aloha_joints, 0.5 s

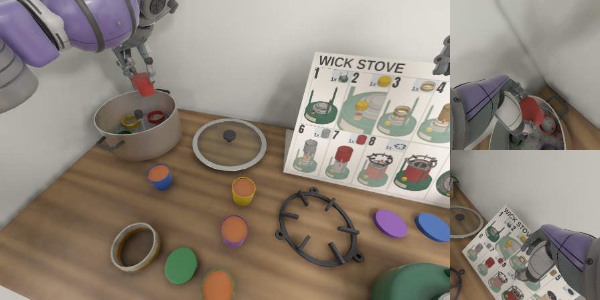R joints 137 80 -71 113 -90 90 -152, 453 -339 1153, 0 0 -100, 100 10 0, 40, tips 15 19 125, 24 74 125, 7 74 125, -10 40 66. L joints 127 26 -89 57 57 -101 94, 676 269 1034, 0 0 -100, -37 -93 0, 51, tips 15 -14 124, 24 -80 125, 5 -80 125, -10 -43 56. Torso joints 389. Base. Head 3 47. Camera 179 4 1268, 68 3 -73, 5 -100 0
[2.222, 0.448, -1.561, 0.989, 0.987, -1.771, 1.634, 0.54, 0.015, -0.014, 0.124, 0.024, -0.080, 0.125, 0.005, -0.080, 0.125, -0.010, -0.043, 0.056, 2.398, 1.391, -1.232, 1.971, -1.571, 1.574, -2.649, 0.42, 0.015, 0.019, 0.125, 0.024, 0.074, 0.125, 0.007, 0.074, 0.125, -0.010, 0.040, 0.066, 0.389, 0.000, 0.000, 0.000, 0.045, 0.825]

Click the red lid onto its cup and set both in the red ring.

[2.134, 0.467, -1.561, 1.032, 0.951, -1.721, 1.695, 0.39, 0.016, -0.034, 0.121, 0.023, -0.071, 0.124, 0.006, -0.070, 0.123, -0.010, -0.043, 0.056, 2.398, 1.391, -1.231, 1.971, -1.571, 1.574, -2.648, 0.41, 0.015, 0.019, 0.125, 0.024, 0.074, 0.125, 0.007, 0.074, 0.125, -0.010, 0.040, 0.066, 0.389, 0.000, 0.000, 0.000, 0.045, 0.825]
